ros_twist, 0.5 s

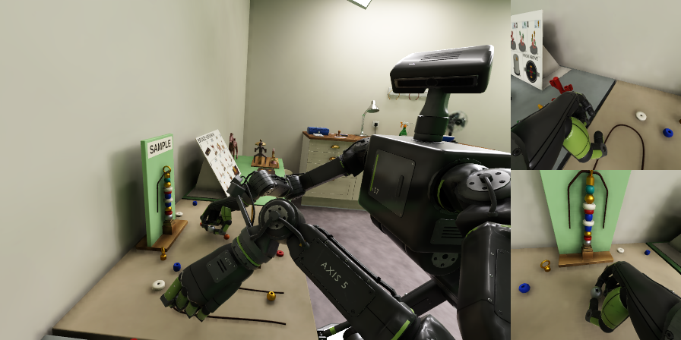R 582 -59 23, 29 39 -87, 80 -60 0, 9, tips 18 29 106, 18 63 108, 6 44 68, -10 40 61, -21 40 55. L 576 228 68, 33 -37 -87, -75 -67 0, 18, tips 17 -24 107, 17 -71 108, 6 -44 75, -10 -40 66, -21 -39 59. Base. Camera 494 584 408, -6 -96 -26, -100 4 6

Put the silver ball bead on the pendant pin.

right_twist: {linear: {x: -0.091, y: 0.052, z: 0.181}, angular: {x: -0.01, y: 0.00, z: 0.65}}
right_gripper: {position: 0.006}
right_thumb: {thumb_x: 0.000, thumb_y: 0.000, thumb_z: 0.000}
right_index: {index_x: 0.000, index_y: 0.000, index_z: 0.000}
right_middle: {middle_x: 0.000, middle_y: 0.000, middle_z: -0.003}
right_ring: {ring_x: -0.001, ring_y: 0.002, ring_z: -0.002}
right_little: {little_x: -0.001, little_y: 0.002, little_z: -0.002}
left_twist: {linear: {x: 0.000, y: 0.000, z: 0.000}, angular: {x: 0.00, y: 0.00, z: 0.00}}
left_gripper: {position: 0.019}
left_thumb: {thumb_x: 0.000, thumb_y: 0.000, thumb_z: 0.000}
left_index: {index_x: 0.000, index_y: 0.000, index_z: 0.000}
left_middle: {middle_x: 0.000, middle_y: 0.000, middle_z: 0.000}
left_ring: {ring_x: 0.000, ring_y: 0.000, ring_z: 0.000}
left_little: {little_x: 0.000, little_y: 0.000, little_z: 0.000}
cmd_vel: {linear: {x: 0.000, y: 0.000}, angular: {z: 0.000}}
